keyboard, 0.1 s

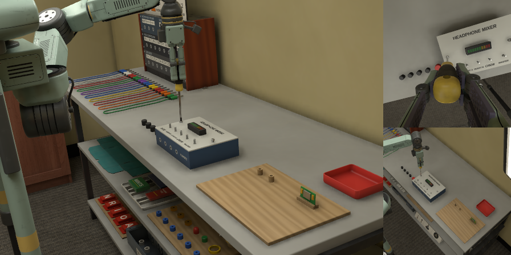R -74 352 1478, 0 100 0, 19 0 -98, 30. Base. Camera 576, -3 34 94, 100 8 0

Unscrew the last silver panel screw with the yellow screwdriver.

> q12 x12
